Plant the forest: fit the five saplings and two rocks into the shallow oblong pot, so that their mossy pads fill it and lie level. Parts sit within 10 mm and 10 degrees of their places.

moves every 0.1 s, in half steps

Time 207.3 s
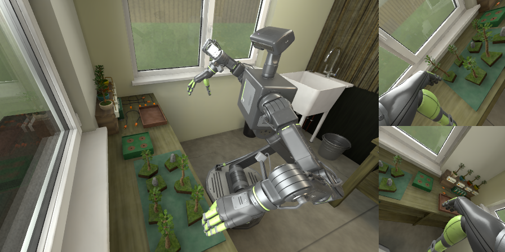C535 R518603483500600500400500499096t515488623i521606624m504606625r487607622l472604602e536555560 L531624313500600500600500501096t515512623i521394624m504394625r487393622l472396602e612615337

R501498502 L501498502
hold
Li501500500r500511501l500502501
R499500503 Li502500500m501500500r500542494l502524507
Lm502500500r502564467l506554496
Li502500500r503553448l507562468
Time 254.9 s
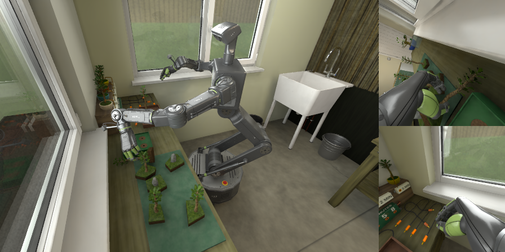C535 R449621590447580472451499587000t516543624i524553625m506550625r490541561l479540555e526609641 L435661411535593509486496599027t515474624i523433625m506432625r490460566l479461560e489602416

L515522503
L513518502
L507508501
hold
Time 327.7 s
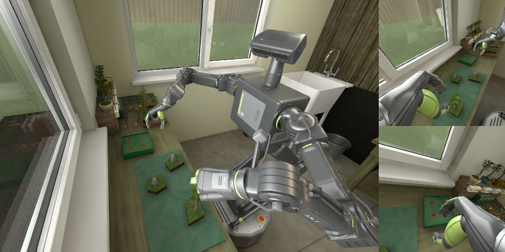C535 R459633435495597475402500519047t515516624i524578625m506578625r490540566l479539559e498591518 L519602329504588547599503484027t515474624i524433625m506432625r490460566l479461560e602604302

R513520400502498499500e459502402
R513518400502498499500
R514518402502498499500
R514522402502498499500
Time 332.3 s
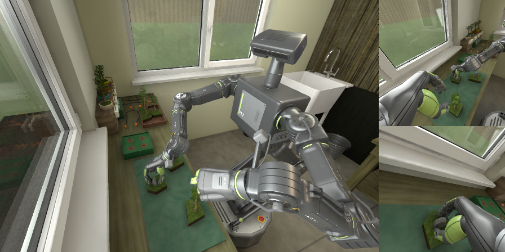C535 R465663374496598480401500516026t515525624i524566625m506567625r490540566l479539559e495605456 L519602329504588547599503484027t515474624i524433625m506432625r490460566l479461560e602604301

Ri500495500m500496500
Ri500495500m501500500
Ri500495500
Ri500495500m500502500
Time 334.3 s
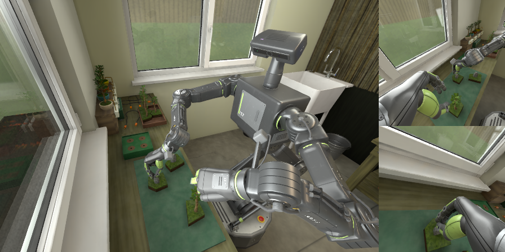C535 R465652374496598480401500516000t515538623i524551625m507554625r490540565l479539558e494600456 L519602329504588547599503484027t515474624i524433625m506432625r490460566l479461560e602604301

Rt500497502i500502501m500502501r500500502l500500502
Rt500485500i501519500m500516500r500500501
Rt500484500i501520501m500518500
Ri500517500
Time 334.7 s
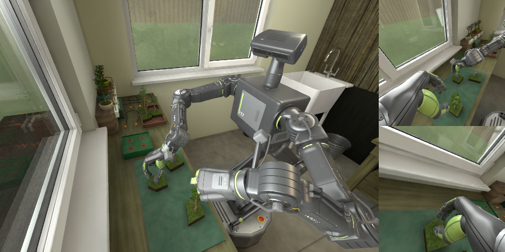C535 R465652374496598480401500516027t515526625i525567626m506569625r490540566l479539559e494600456 L519602329504588547599503484027t515474624i524433625m506432625r490460566l479461560e602604301

Rt500494500i499508500m500506500
hold
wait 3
R501496502
hold
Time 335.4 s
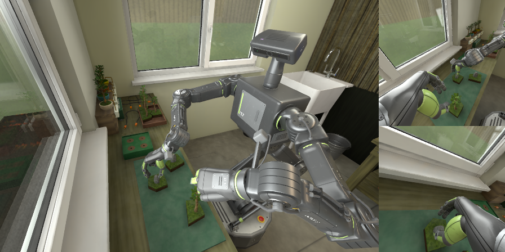C535 R465652374496598480401500516034t515522624i524572626m506572625r490540566l479539559e494600456 L519602329504588547599503484027t515474624i524433625m506432625r490460566l479461560e602604301

R502490504
R501484506
R501482506
R501482506
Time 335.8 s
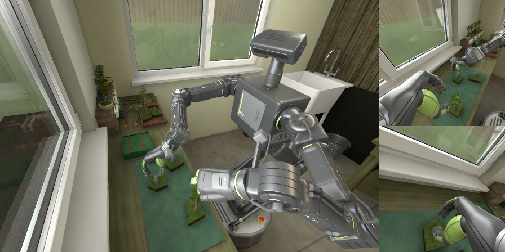C535 R465650375496598480401500516034t515522624i524572626m506572625r490540566l479539559e494599457 L519602329504588547599503484027t515474624i524433625m506432625r490460566l479461560e602604301

R500486504
hold
hold
R504488507t500498500i500501500m500501500
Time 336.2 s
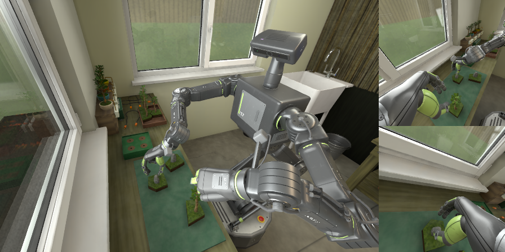C535 R465648375496598480401500516034t515522624i524572626m506572625r490540566l479539559e493598457 L519602329504588547599503484027t515474624i524433625m506432625r490460566l479461560e602604301

R505480513t500493500i500506500m500506500
R506484524
R507496530
R505506527
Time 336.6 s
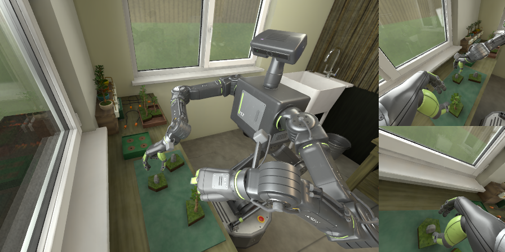C535 R466646380496598480401499516047t515516624i524578626m506578625r490540566l479539559e492598462 L519602329504588547599503484027t515474624i524433625m506432625r490460566l479461560e602604301

R505510518500498500500
R505508509
hold
hold
R500498504
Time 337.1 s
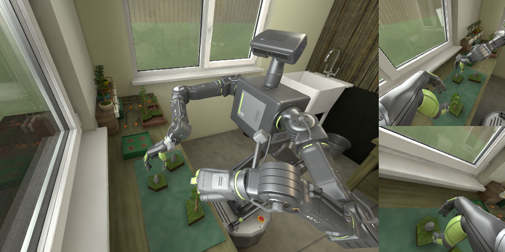C535 R467648381496598480401499515047t515516624i524578626m506578625r490540566l479539559e492599464 L519602329504588547599503484027t515474624i524433625m506432625r490460566l479461560e602604301

hold
hold
hold
R501508497
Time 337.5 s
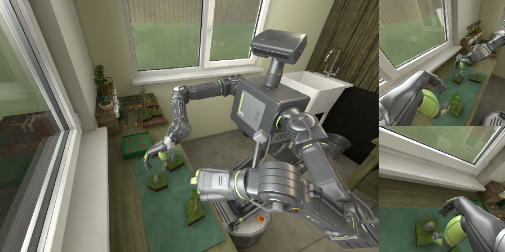C535 R467648381496598480401499515047t515516624i524578626m506578625r490540566l479539559e492599464 L519602329504588547599503484027t515474624i524433625m506432625r490460566l479461560e602604301

R500522496
R501536493499502498500
R500542491e507518487
R500540491e507516487
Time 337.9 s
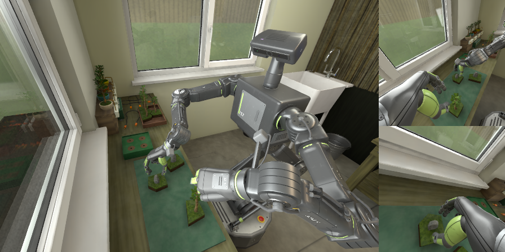C535 R466655379497598480401500516047t515516624i524578626m506578625r490540566l479539559e493602462 L519602329504588547599503484027t515474624i524433625m506432625r490460566l479461560e602604301

R499536494e506516490
R501530497
R501522497
R502510499
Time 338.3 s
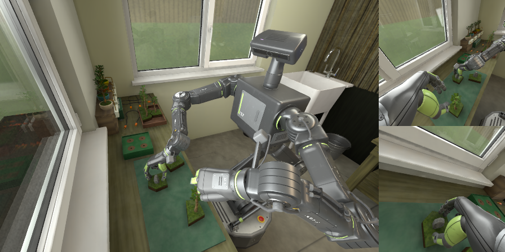C535 R466662378497598480401500516047t515516624i524578626m506578625r490540566l479539559e494606460 L519602329504588547599503484027t515474624i524433625m506432625r490460566l479461560e602604301

hold
hold
Rt500507500i500494500m500495500
hold
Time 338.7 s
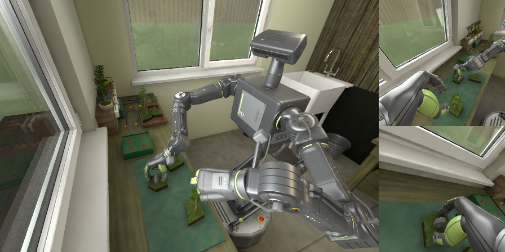C535 R466663378497598480401500516042t515518625i524575626m506576625r490540566l479539559e494606460 L519602329504588547599503484027t515474624i524433625m506432625r490460566l479461560e602604301

Ri500494500m500495500
Rt500505500i500494500m500495500
Rt500504500i500494500m500495500
Rt500504500i500494500m500495500
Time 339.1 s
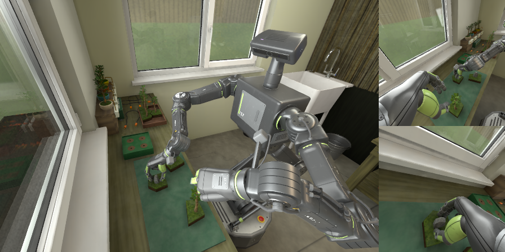C535 R466663378497598480401500516029t515525625i524567626m506569625r490540566l479539559e494606460 L519602329504588547599503484027t515474624i524433625m506432625r490460566l479461560e602604301

Rt500505500i500494500m500495500
Rt500505500i500494500m500495500
Rt500500499i500494500m500495500
Rt500499500i500493500m500500499
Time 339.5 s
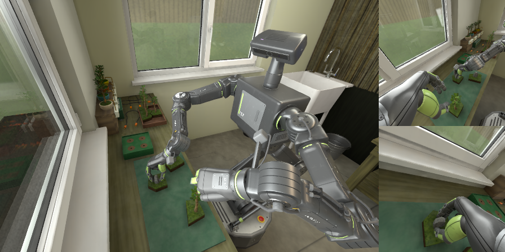C535 R466663378497598480401500516022t515526625i524561626m506565626r490540566l479539559e494606460 L519602329504588547599503484027t515474624i524433625m506432625r490460566l479461560e602604301

Rt500506499i499497499m500497499
R501498502t502519495i499494497m500494497r500501498l500501498
Rt503525492i498492496m499490496r500500497l501500497
Rt503518495i499492497m499493497l501501497
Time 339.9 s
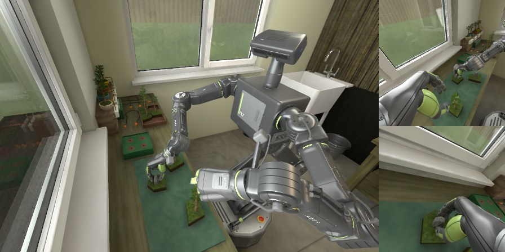C535 R466663378497598480401500516015t514531623i524561625m506563624r490540564l479539557e494606460 L519602329504588547599503484027t515474624i524433625m506432625r490460566l479461560e602604301

R501496502t503517495i498489496m499492497r500500497l501501497
R501486502i498488496r500500497l501500498
R501474502t504519494i497487496m500491497r500500497l500500498
R501460502t504520493i497486495r500500497l500500498
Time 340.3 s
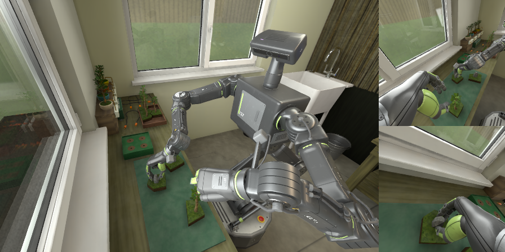C535 R466660378497598480401500516014t514532624i524561626m505561624r491540561l479540554e494605460 L519602329504588547599503484027t515474624i524433625m506432625r490460566l479461560e602604301

R502450504t504522492i497485494m500491496l500500498
R500456504t504524491i497484494m500490496r500501497l500501498
R501470502t504525490i497483493m500490495l500501498
R501484502
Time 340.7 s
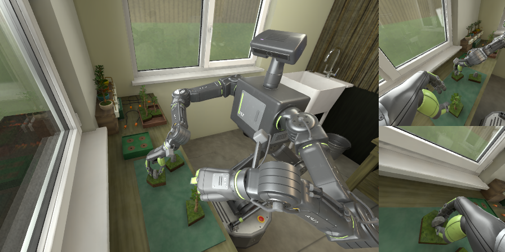C535 R466653378497598480401500516013t514532624i524560626m506561624r491541558l479541552e493601460 L519602329504588547599503484027t515474624i524433625m506432625r490460566l479461560e602604301

Rr499501498l500501499
hold
hold
R501480506
R502462512500498500500r500502499e494476510
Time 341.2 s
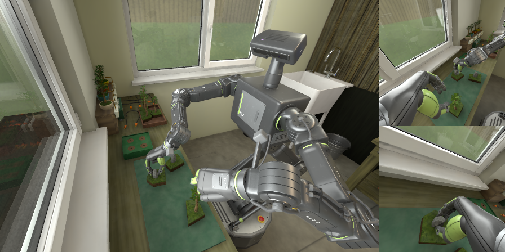C535 R466651378497598480401500516013t514532624i524560626m506561624r490541556l478542551e493601461 L519602329504588547599503484027t515474624i524433625m506432625r490460566l479461560e602604301

R503448535501496502500e488470533
R503444562501494502500e485470560
R505448586e485476583
R507458598500498500500e490480592
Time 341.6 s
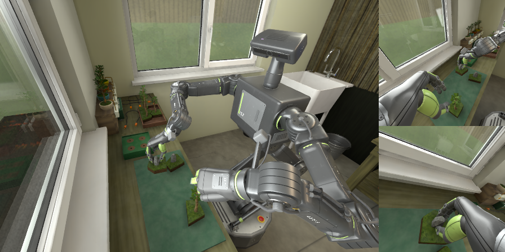C535 R467640390497598480401499513013t514532623i524560626m506561624r490543556l478542551e490594473 L519602329504588547599503484027t515474624i524433625m506432625r490460566l479461560e602604301

R508468604502496499500e496484599
R508474604e504486605
R509478606500498500500e512488600
R510480608500498500500e521490602
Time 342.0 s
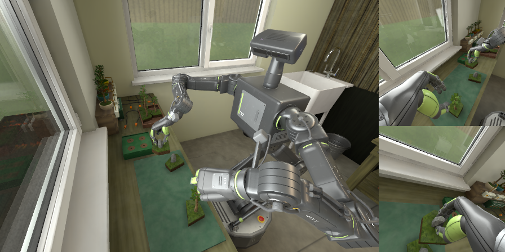C535 R469635412497598480401499511013t514532623i524560626m506561624r490543556l478542551e490591496 L519602329504588547599503484027t515474624i524433625m506432625r490460566l479461560e602604302

R507484607e529490605
R505486608502498499500
R507486607t506524491
R507486607500498500500
